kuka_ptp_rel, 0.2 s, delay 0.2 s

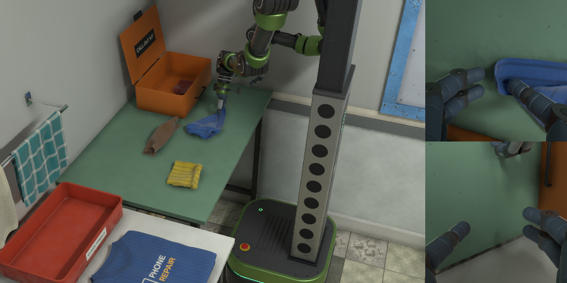R joints 11 -31 121 -2 -102 -11, 303 -256 132, 47 0 -88, 88 0 47, 60, tips 0 -39 145, 12 38 147, -12 38 147. L joints -55 21 49 -18 -98 -22, 376 -130 26, 12 -12 -99, -16 98 -14, 26, tips 0 22 145, 12 -21 146, -12 -21 147. Torso joints 799. Base. Camera -290 1824 1401, 27 -75 -60, -94 -34 1

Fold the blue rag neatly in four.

R: GRIP(59.5)
L: PTP_REL {A1 -0.06, A2 -1.51, A3 5.23, A4 -0.20, A5 -3.55, A6 -1.12}
L: GRIP(36.5)
L: SET_thumb({thumb_x 0.0, thumb_y 3.1, thumb_z 0.0})
L: SET_index({index_x 0.0, index_y -2.0, index_z 0.0})
L: SET_middle({middle_x 0.0, middle_y -3.4, middle_z 0.1})
